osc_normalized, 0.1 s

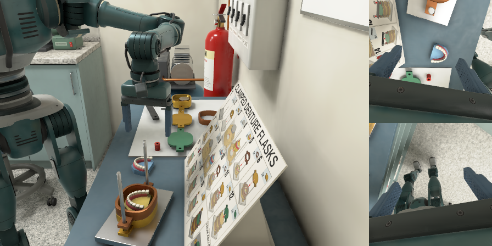R 377 -176 1226, 0 0 -100, 0 -100 0, 110. L 465 212 1010, 0 -1 -100, -80 -61 1, 96. Base. Camera 1038 -150 1347, -69 58 -43, 65 76 0

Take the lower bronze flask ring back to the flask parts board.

[0.000, 0.000, 0.000, 0.000, 0.000, 0.000, -1.00, 0.096, -0.111, -0.001, 0.003, -0.005, -0.014, -0.74, 0.000, 0.000, 0.000]
